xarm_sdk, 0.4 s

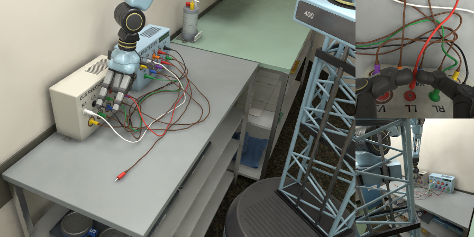R 658 -369 105, 13 1 -99, 73 67 10, 3, tips 0 -15 158, 30 120 161, 0 11 159, -30 117 164. Base. Camera 1048 683 790, -42 -71 -57, -87 48 4
arm.set_servo_cartesian([657.5, -369.4, 104.8, 174.0, 4.9, 131.9])
arm.set_gripper_position(16)
arm.move_thumb(0.0, -14.7, 157.5)
arm.move_index(30.3, 119.9, 161.3)
arm.move_middle(0.0, 11.5, 159.4)
arm.move_ring(-30.3, 117.0, 163.7)
base.move(0.0, 0.0, 0.0)

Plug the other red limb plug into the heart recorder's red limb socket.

arm.set_servo_cartesian([667.9, -383.9, 105.9, 173.9, 5.3, 131.9])
arm.set_gripper_position(0)
arm.move_thumb(0.0, -4.2, 151.4)
arm.move_index(30.3, 120.2, 161.1)
arm.move_middle(0.0, -5.5, 149.8)
arm.move_ring(-30.3, 119.3, 161.7)
